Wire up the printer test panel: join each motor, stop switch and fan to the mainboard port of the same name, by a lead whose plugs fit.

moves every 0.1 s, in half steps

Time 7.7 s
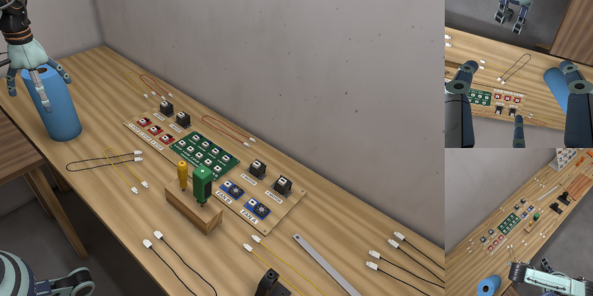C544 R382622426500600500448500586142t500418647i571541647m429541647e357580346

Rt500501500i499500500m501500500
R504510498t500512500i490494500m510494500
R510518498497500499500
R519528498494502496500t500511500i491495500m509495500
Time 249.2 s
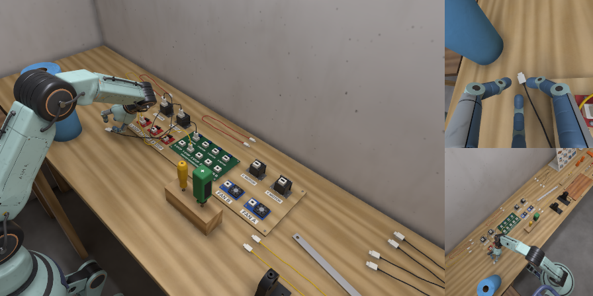C544 R400693483435570529576559526030t500477646i520512646m480512647e400606400

R500506500480528518500
R500506500481526520500
R500506500482524519500
R500504500488516512500
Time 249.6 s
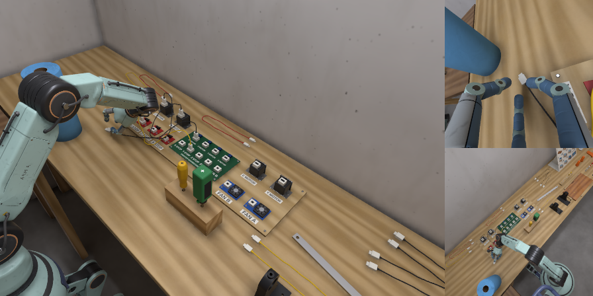C544 R400694483432566532570572501030t500477646i520512646m480512647e402608400

hold
hold
hold
R500502500492510506500
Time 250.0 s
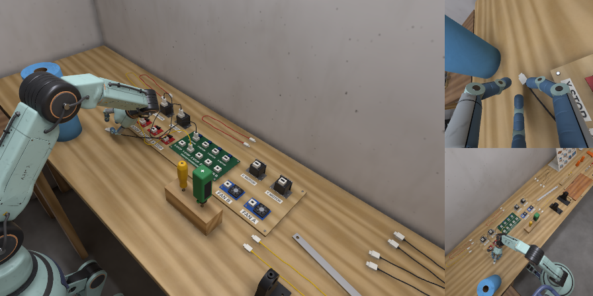C544 R400694483431565533568573498030t500477646i520512646m480512647e402608400

R500504500483520515500
R500506500479524521500
R500510500481524520500
R496522502486516513500
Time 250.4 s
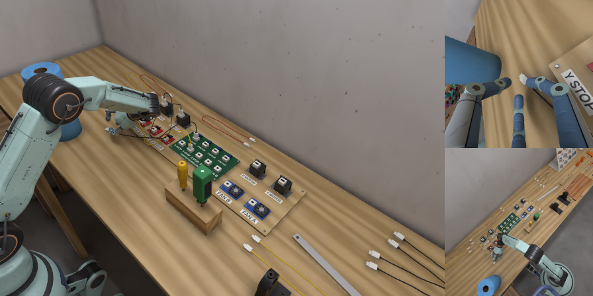C544 R399696483429561535556579477030t500477646i520512646m480512647e404609401

R493530503
R493524503
hold
R500504500
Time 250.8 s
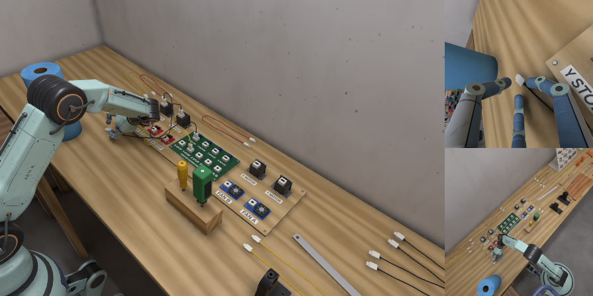C544 R398700484429560536554580473030t500477646i520512646m480512647e404611402

hold
hold
hold
hold
R496502502
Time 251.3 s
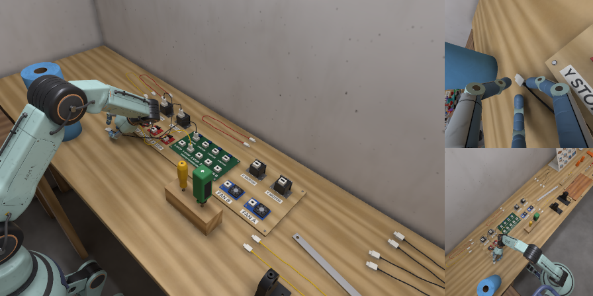C544 R398700484429560536554580473030t500477646i520512646m480512647e404611403

R493504503500498500500
R489504505
R492504506500498500500
R492504506500496500500
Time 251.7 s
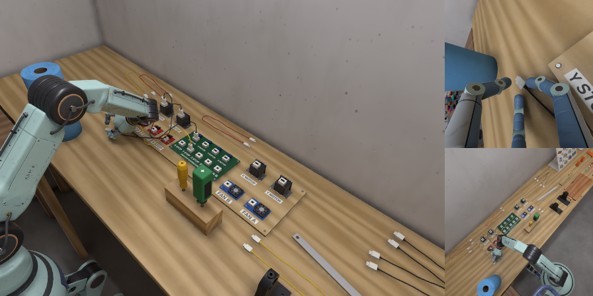C544 R396701485428560534555580474030t500477646i520512646m480512647e404612404

R492504506
R489504505500498500500
R489504505500498500500
R491506504500496500500
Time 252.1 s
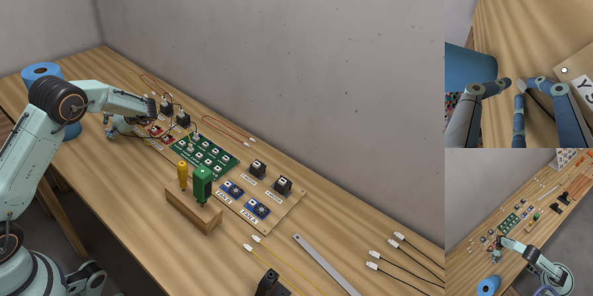C544 R394702486427560533555580475030t500477646i520512646m480512647e403613405

R492506506
R494506505500498500500
R495506504
R498506501
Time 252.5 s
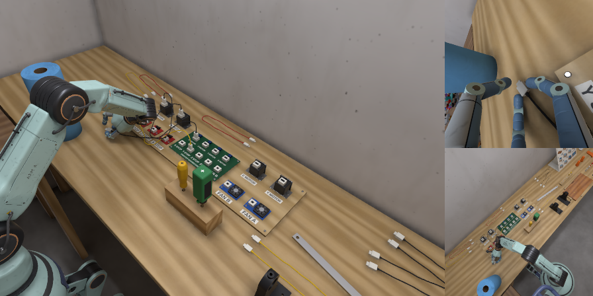C544 R393703487427561532556580476029t500477646i519511646m480510647e403614406

R500498500
R500498500
hold
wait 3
R498502501t500504500i497498500m504498500
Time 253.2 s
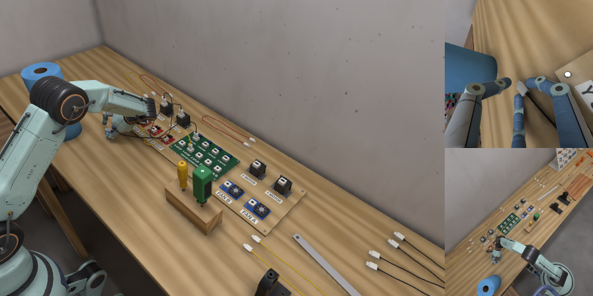C544 R393703487427560532556580476029t500477646i519511646m481511647e403614406

R498504501
R500504500t500504500i496498500m505498500
R500504500t500504500i496498500m505498500
R500506500t500504500i496498500m505498500
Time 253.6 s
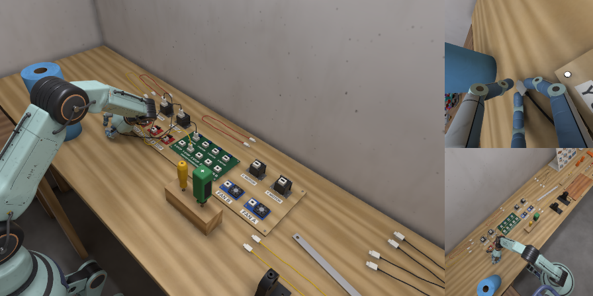C544 R393704487427560532556580476019t500482646i517508646m485507647e403614406

R500506500t500504500i500501500m500501500
R500506500t500504500
R498506501t500504500
R498508501t500504500m500503500
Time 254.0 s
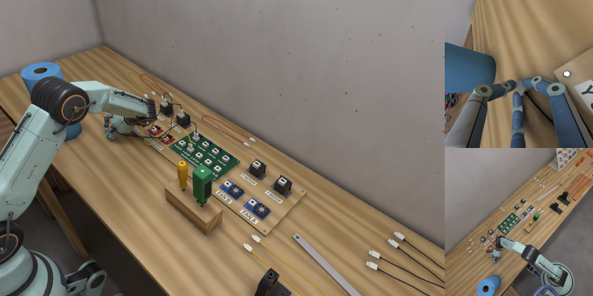C544 R393704487427560532556580476015t500487646i516506646m485506646e404614406

Rt500504500
R498510501t500504500
R498510501t500504500
R498510501t500504500
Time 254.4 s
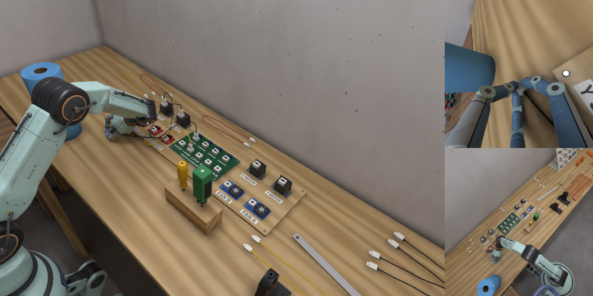C544 R393705487427560532556580476011t500492646i516505645m485504645e404615407

Rt500504500
Rt500502499i497503500m504503500
Rt500508495i488498496m512498495
Rt500514491i481494491m520494490
Rt500515490i480494489m521493488
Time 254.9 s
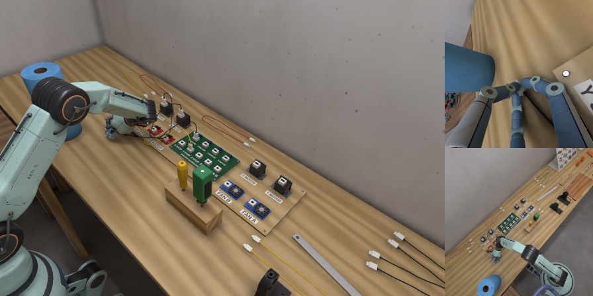C544 R393705487427560532555580476007t500495645i515504644m486503645e404615407

Rt500513491
Rt500513492
R500506500t500512493
R500500500
R500494500
R500486500
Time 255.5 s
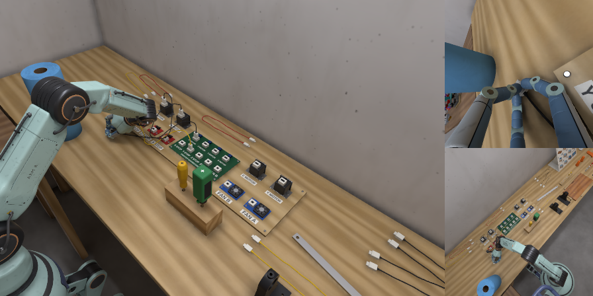C544 R393704487427560532555580476005t500497644i515504644m486503645e404614406

R500480500t500509495i480493489m521493488
R500486500
hold
R500500500
hold
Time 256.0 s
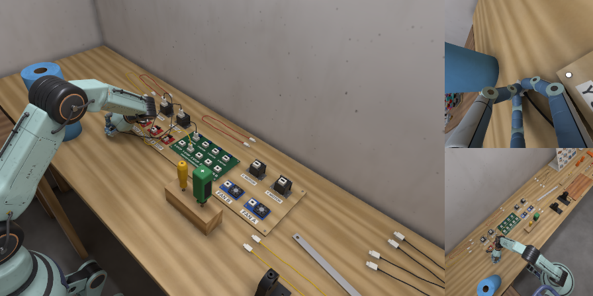C544 R393702487427560532556580476005t500497644i515504645m486504645e403613406

R500496500t500508495i479493488m521493487
R504478500503498497500
R513456499507498490500
R531442495513496481500
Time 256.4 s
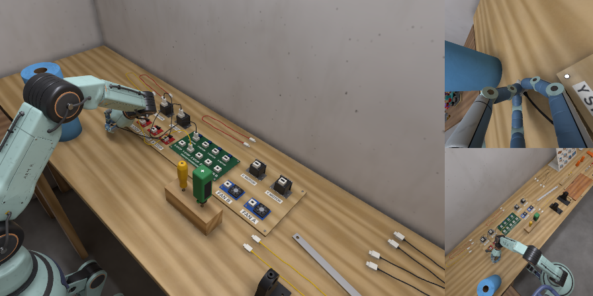C544 R395695487430563533560577480005t500497644i515504645m486504645e402610403

R551438492519496474500
R568442490521496470500
R576446489520496467500t500507496i478494488m522493487
R578448488517498466500
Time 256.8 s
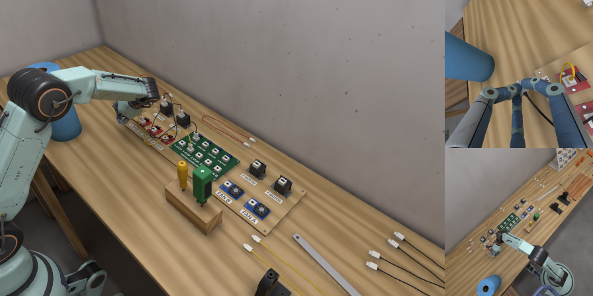C544 R410683485444572541577564493005t500497644i515505645m486504645e400603395

R577446491517498466500
R577448491517496466500i478493487
R579448490514496465500m523494486
R578448488514496465500t500506496
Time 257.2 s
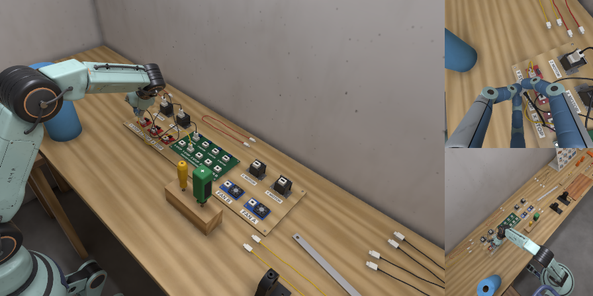C544 R428672483462578549590543501005t500497644i515505645m486504645e399598388

R579448490514496463500
R583450488511498462500
R583454488509498463500t500506497
R592462484507496464500
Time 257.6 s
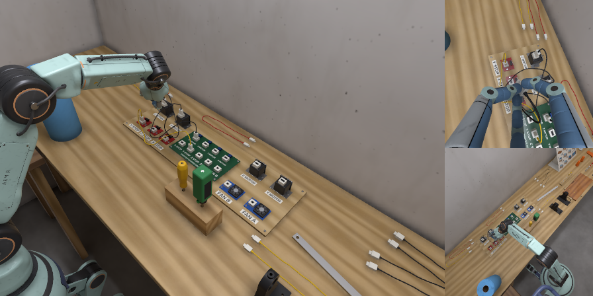C544 R447662480483581555598516507005t500497644i515505645m486504645e398595384

R598474479503498463500i477494487
R602488477499498465500
R601498475497498466500
R605504474496498467500
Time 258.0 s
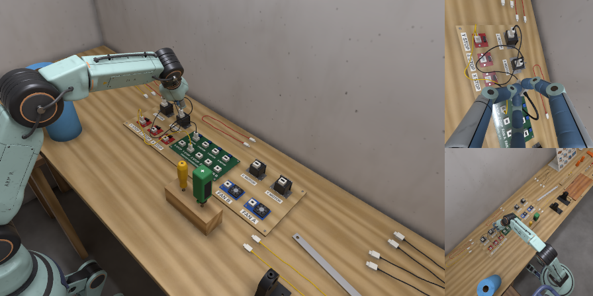C544 R470659475503583555599490509005t500497644i515505645m486504645e402597383

R606504473496498467500t500505497
R605504474494496468500i477494486
R603504474493496466500m524495486
R605504474491496467500
